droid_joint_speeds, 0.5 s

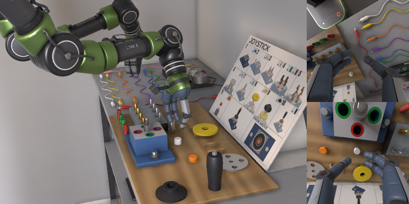R joints -26 26 63 -35 -97 -78, 578 -31 86, -2 8 -100, -22 97 8, 30, tips 0 -24 146, 12 23 147, -12 23 147. L joints 6 6 101 -29 -84 -128, 523 311 143, -3 -6 -100, 50 86 -7, 29, tips 0 24 146, 12 -23 146, -12 -23 146. Torso joints 776. Base. Camera 272 -1111 601, 20 91 -37, 97 -23 -6

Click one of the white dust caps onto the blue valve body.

[0.00, 0.03, -0.10, 0.00, 0.06, 0.04, 0.76, 0.000, 0.000, 0.000, 0.000, 0.000, 0.000, 0.000, 0.000, 0.000, 0.00, 0.00, 0.00, 0.00, 0.00, 0.00, 0.77, 0.000, 0.000, 0.000, 0.000, 0.000, 0.000, 0.000, 0.000, 0.000, 0.000, 0.000, 0.000, 0.000]
